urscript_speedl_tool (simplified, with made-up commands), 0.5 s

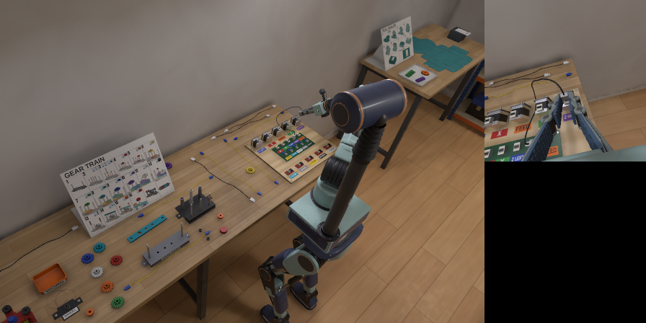R 468 1264 1684, -48 70 53, 74 0 67, 16. Base. Camera 1384, 7 71 70, 100 -9 0

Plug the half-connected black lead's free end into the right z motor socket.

speedl(in_tool([-0.007, 0.000, 0.014, 0.00, 0.00, 0.00]), a=5)
rq_move(255)
set_base([0.000, 0.000, 0.000])
